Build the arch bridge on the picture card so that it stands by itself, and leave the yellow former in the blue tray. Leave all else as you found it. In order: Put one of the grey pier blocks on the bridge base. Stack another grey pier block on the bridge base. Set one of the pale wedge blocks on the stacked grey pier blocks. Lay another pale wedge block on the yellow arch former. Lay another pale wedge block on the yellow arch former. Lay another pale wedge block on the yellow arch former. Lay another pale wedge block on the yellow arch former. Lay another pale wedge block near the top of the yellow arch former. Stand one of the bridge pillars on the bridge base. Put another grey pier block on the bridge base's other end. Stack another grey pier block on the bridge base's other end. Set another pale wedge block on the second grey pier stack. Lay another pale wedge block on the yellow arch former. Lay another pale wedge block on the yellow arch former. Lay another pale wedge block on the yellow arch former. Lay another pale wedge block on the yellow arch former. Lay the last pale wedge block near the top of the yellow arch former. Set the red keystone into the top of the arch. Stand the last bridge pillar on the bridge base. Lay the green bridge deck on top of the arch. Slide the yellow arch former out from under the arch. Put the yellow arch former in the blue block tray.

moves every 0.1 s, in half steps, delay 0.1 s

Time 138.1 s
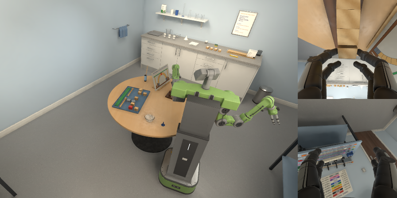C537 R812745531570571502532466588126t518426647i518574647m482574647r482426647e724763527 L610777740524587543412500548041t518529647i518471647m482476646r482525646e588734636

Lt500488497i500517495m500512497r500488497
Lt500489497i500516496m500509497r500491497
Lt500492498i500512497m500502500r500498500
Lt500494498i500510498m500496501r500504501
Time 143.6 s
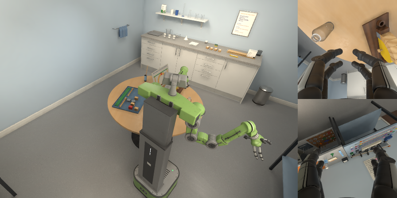C537 R722745431566571474564466569126t518426647i518574647m482574647r482426647e640764463 L623760665526596515448500586024t518520646i518480646m482481646r482519646e562730599

B448554448
B447554447
B446554446
B446555446
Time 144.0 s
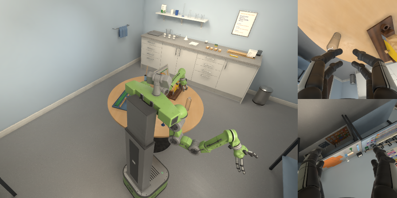C537 R677745403561571465574465558126t518426647i518574647m482574647r482426647e601764448 L615760650528595511462500593024t518520646i518480646m482481646r482519646e546730595

B446556446
B447555446
B446555446
B447555446
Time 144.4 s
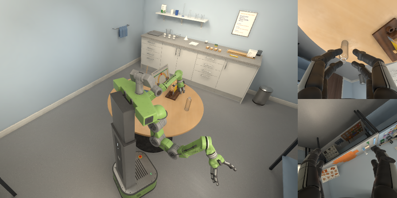C537 R627745382554571455582465545126t518426647i518574647m482574647r482426647e559764438 L606760636529595506478500597024t518520646i518480646m482481646r482519646e528730593

B448554447
B448553448
B449551449
B450550450
